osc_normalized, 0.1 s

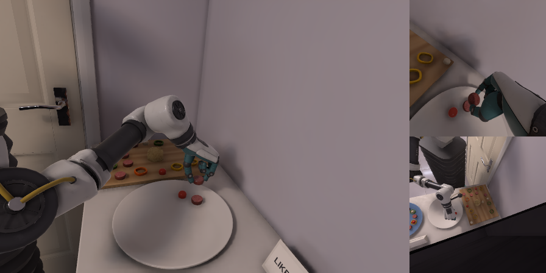R 420 -452 80, 0 0 -100, 79 -61 0, 16, tips 15 24 124, 15 67 125, 7 44 66, -10 41 59, -22 40 54. Base. Camera -52 -700 432, 82 43 -39, 50 -86 11

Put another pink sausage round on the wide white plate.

[-0.082, -0.095, -0.017, 0.008, -0.005, -0.076, 0.97, 0.000, 0.000, 0.000, 0.000, 0.000, 0.000, 0.000, 0.000, 0.000, 0.000, 0.000, 0.000, 0.000, 0.000, 0.000, 0.000, 0.000, 0.000]
